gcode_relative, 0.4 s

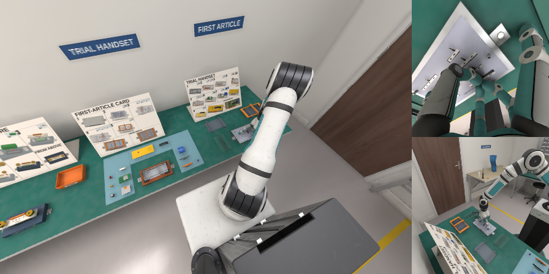R 402 -402 14, -4 5 -100, -99 12 5, 3, tips 0 -9 133, 98 -32 140, 7 7 133, -6 7 133, -102 -33 137. Base. Camera 8 155 817, 52 -24 -82, -41 -91 0

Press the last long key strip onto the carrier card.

G91 G1 X0.1 Y-0.4 Z8.7 A0.0 B0.0 C0.0 S0.0
